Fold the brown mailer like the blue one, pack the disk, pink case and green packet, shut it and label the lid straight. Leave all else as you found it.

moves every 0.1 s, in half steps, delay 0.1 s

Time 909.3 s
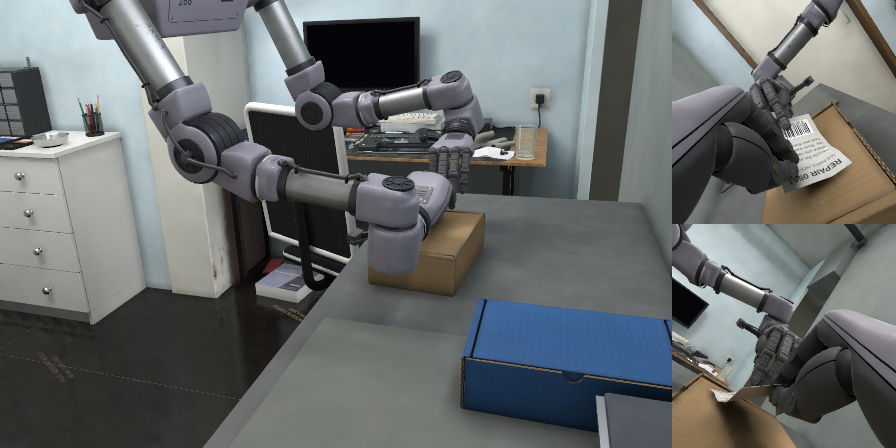C520 R542583496537553576523415548000t515539624i521549625m505545625r489545621l472548610e453547473 L550585516485587452534550580000t515459624i521449626m505450626r489449622l471448609e494551586

hold
hold
hold
hold
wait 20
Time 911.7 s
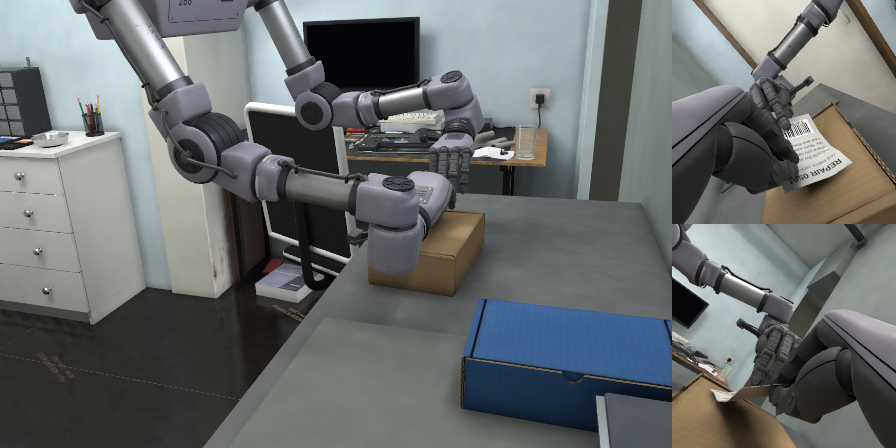C520 R542583496537553576523415548000t515539624i521549625m505545625r489545621l472548610e453547473 L550585516485587452534550580000t515459624i521449626m505450626r489449622l471448609e494551586

hold
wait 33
R500500498504506510500
R497500496507514517500
R495502495507516519500
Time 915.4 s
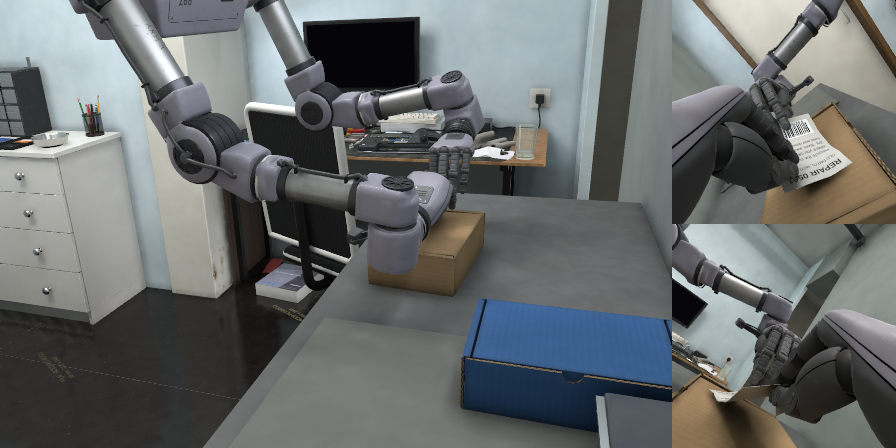C520 R542583496536553576528416546000t515539624i521549625m505545625r489545621l472548610e450549474 L550585516485587452534550580000t515459624i521449626m505450626r489449622l471448609e494551586

R495502495507516519500
R497502492507516519500
R495502495507518521500
R495502495507518521500
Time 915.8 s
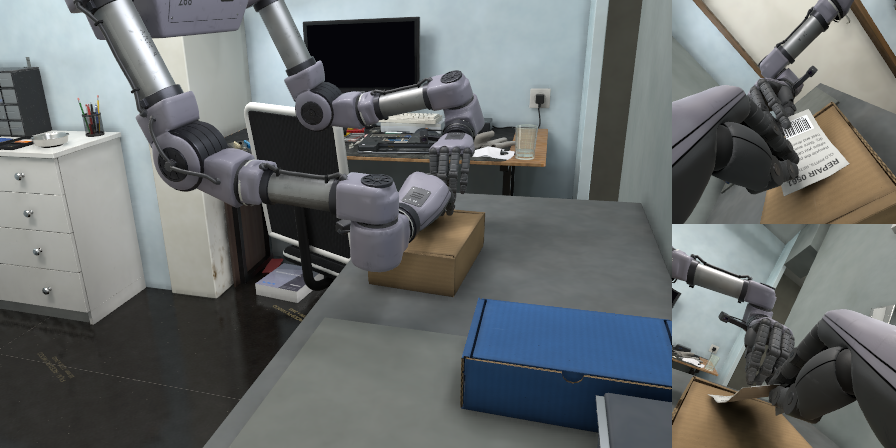C520 R541583494538555575545419537000t515539624i521549625m505545625r489545621l472548610e443552477 L550585516485587452534550580000t515459624i521449626m505450626r489449622l471448609e494551586

R497502494507516519500
R497502494507516519500
R497500494507516519500
R498500498504510512500
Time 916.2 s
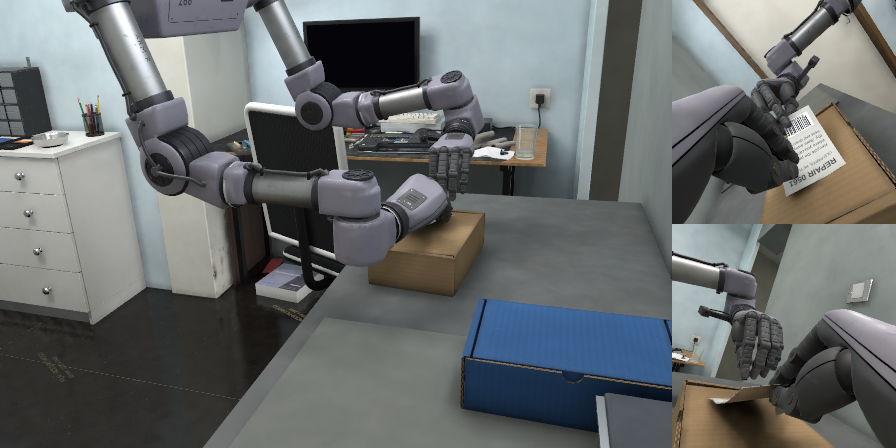C520 R540584493538557573561425526000t515539624i521549625m505545625r489545621l472548610e437554481 L550585516485587452534550580000t515459624i521449626m505450626r489449622l471448609e494551586

hold
hold
hold
hold
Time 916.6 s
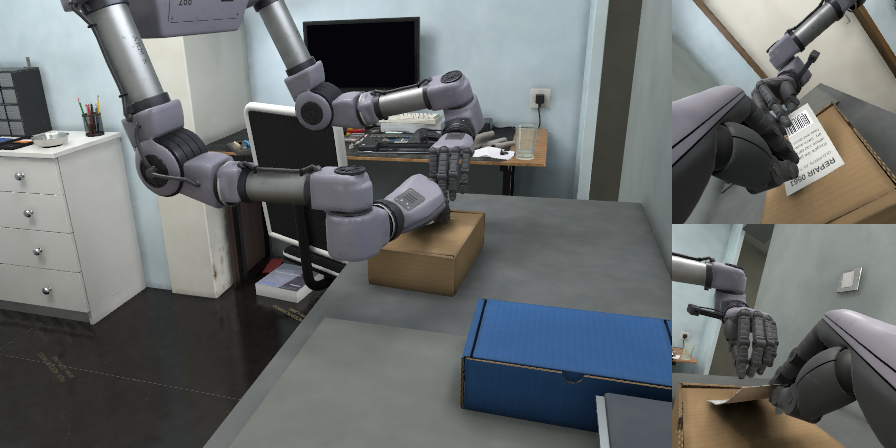C520 R540584493538557572564427524000t515539624i521549625m505545625r489545621l472548610e437554482 L550585516485587452534550580000t515459624i521449626m505450626r489449622l471448609e494551586

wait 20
Rt502507498i499493498m500502501
hold
hold
hold
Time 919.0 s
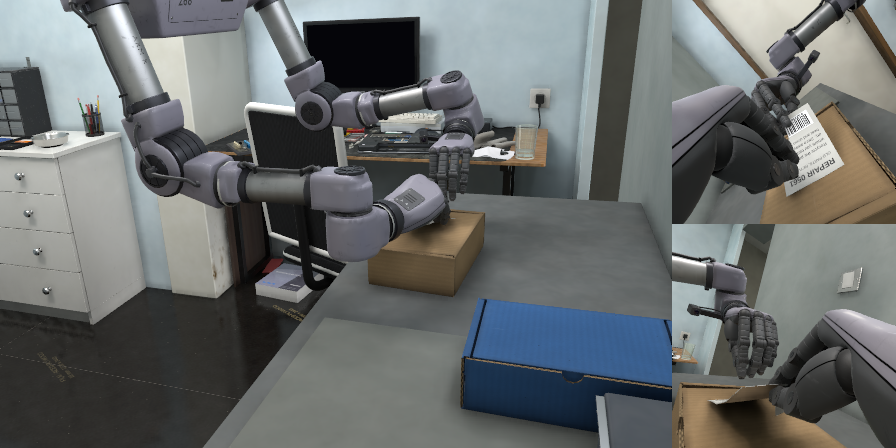C520 R540584493538557572564427524000t516540624i521549625m505545625r489545621l472548610e437554482 L550585516485587452534550580000t515459624i521449626m505450626r489449622l471448609e494551586

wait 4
R500504498
R499508496500502502500
R499508496501502504500
R497510496503502504500
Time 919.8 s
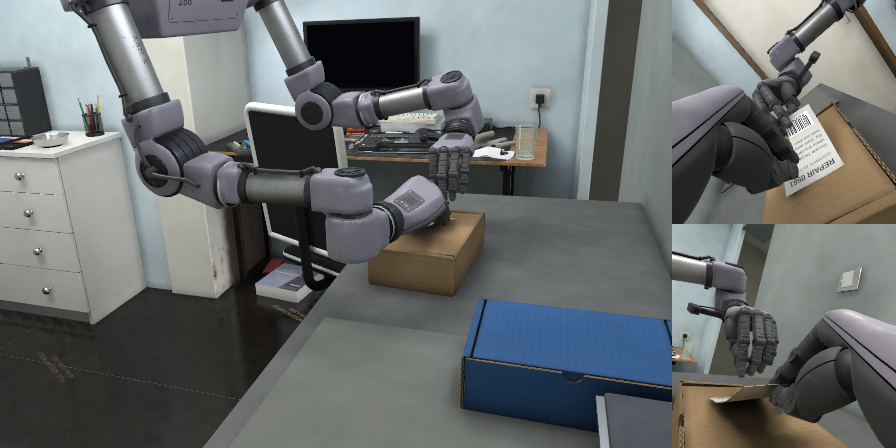C520 R540585492538557572565428523000t516540624i521549625m505545625r489545621l472548610e437554481 L550585516485587452534550580000t515459624i521449626m505450626r489449622l471448609e494551586

R499510496
R499508496500502502500
hold
hold
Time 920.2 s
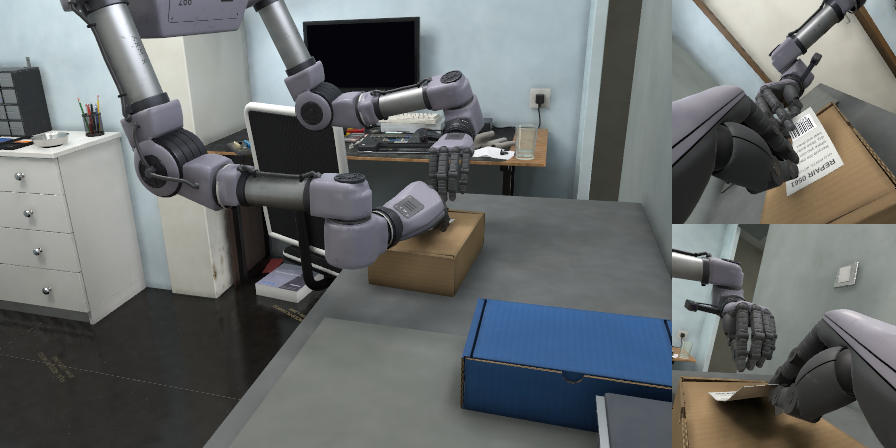C520 R540586492538557572567429522000t516540624i521549625m505545625r489545621l472548610e437554481 L550585516485587452534550580000t515459624i521449626m505450626r489449622l471448609e494551586

hold
hold
hold
hold
